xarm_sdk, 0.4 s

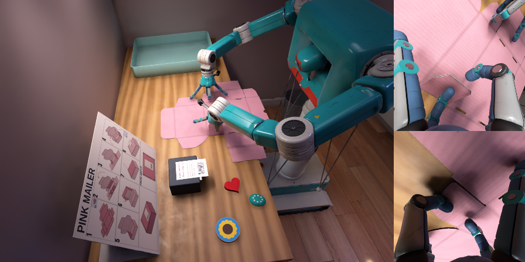R 501 -175 7, 1 23 -97, 1 97 23, 29, tips 0 -21 111, 95 0 109, 0 21 111, -92 0 113. L 496 35 53, -1 -57 -82, 0 -82 57, 28, tips 0 21 111, 93 0 112, 0 -20 112, -95 0 110. Base. Camera 605 751 795, -2 -66 -75, -99 9 -6
right.set_servo_cartesian([501.2, -175.4, 6.8, 166.7, 0.5, 179.6])
right.set_gripper_position(198)
right.move_thumb(0.0, -21.4, 110.7)
right.move_index(95.4, 0.0, 109.3)
right.move_middle(0.0, 21.3, 111.0)
right.move_ring(-91.5, 0.0, 112.6)
left.set_servo_cartesian([496.2, 35.4, 53.3, 145.4, 0.5, -0.1])
left.set_gripper_position(189)
left.move_thumb(0.0, 21.5, 111.3)
left.move_index(92.8, 0.0, 111.6)
left.move_middle(0.0, -20.0, 112.1)
left.move_ring(-94.9, 0.0, 109.8)
base.move(0.0, 0.0, 0.0)

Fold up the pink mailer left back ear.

right.set_servo_cartesian([499.6, -174.0, -3.3, 165.6, 0.1, 179.7])
right.set_gripper_position(221)
right.move_thumb(0.0, -24.7, 115.5)
right.move_index(97.5, 0.0, 107.3)
right.move_middle(0.0, 21.6, 110.7)
right.move_ring(-94.4, 0.0, 109.9)
left.set_servo_cartesian([497.3, 10.7, 27.1, 145.4, 0.4, 0.0])
left.set_gripper_position(220)
left.move_index(96.0, 0.0, 108.8)
left.move_middle(0.0, -24.5, 112.4)
left.move_ring(-96.9, 0.0, 108.3)
base.move(0.1, 0.0, 0.0)
